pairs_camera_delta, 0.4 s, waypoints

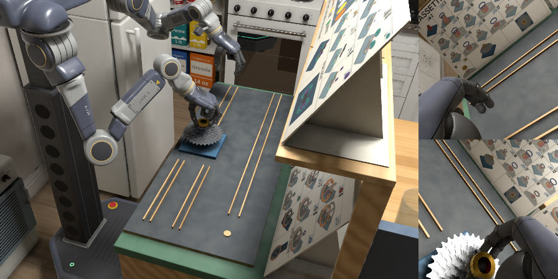R -18 -61 1380, -4 79 61, 99 -4 12, 32, tips 14 22 124, 24 70 125, 6 69 125, -10 43 56, -22 41 51. L 68 -259 1571, -2 80 60, -95 -20 23, 53, tips 15 -13 125, 23 -81 126, 6 -81 125, -10 -40 66, -21 -39 59. Base. Camera 899, 3 -80 -61

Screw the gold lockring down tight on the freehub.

R: position x=+1 y=+0 z=+1 rotation rx=-1.5 ry=+34.1 rz=+25.8 grip=-15 thumb thumb_x=+5 thumb_y=+19 thumb_z=-5 index index_x=-1 index_y=-7 index_z=-2 middle middle_x=-1 middle_y=-7 middle_z=-3 ring ring_x=-1 ring_y=+0 ring_z=+0 little little_x=+1 little_y=-1 little_z=+1 | L: position x=+1 y=+0 z=+1 grip=+1 thumb thumb_x=+0 thumb_y=+0 thumb_z=+0 index index_x=+0 index_y=+0 index_z=+0 middle middle_x=+0 middle_y=+1 middle_z=+0 ring ring_x=+0 ring_y=+0 ring_z=+0 little little_x=-1 little_y=+0 little_z=+0 | base forward=+0 left=+0 turn_left=+0.0
